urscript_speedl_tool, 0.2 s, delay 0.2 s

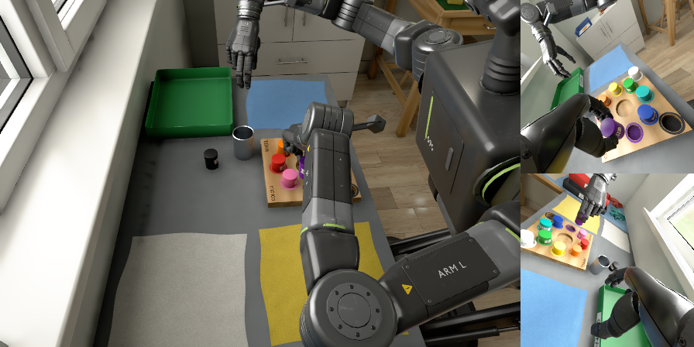R -27 545 862, 0 100 0, -24 0 -97, 78, tips 15 0 124, 24 93 126, 6 94 126, -10 40 66, -21 39 59. L 105 580 561, 0 100 0, 19 0 -98, 27, tips 15 -24 124, 23 -67 126, 6 -65 125, -11 -43 56, -22 -42 51. Base. Camera 687, 0 74 67, 100 0 0

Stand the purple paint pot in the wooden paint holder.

speedl(in_tool([0.000, 0.000, 0.000, 0.00, 0.00, 0.00]), a=5) # right
rq_move(49) # right
set_thumb([0.000, 0.000, 0.000]) # right
set_index([0.000, 0.000, 0.000]) # right
set_middle([0.000, 0.000, 0.000]) # right
set_ring([0.000, 0.000, 0.000]) # right
set_little([0.000, 0.000, 0.000]) # right
speedl(in_tool([0.013, 0.003, 0.071, 0.00, 0.00, 0.00]), a=5) # left
rq_move(223) # left
set_thumb([-0.005, 0.004, -0.003]) # left
set_index([0.000, 0.000, 0.000]) # left
set_middle([0.000, 0.000, 0.000]) # left
set_ring([0.000, 0.000, 0.000]) # left
set_little([0.000, 0.000, 0.000]) # left
set_base([0.000, 0.000, 0.00])
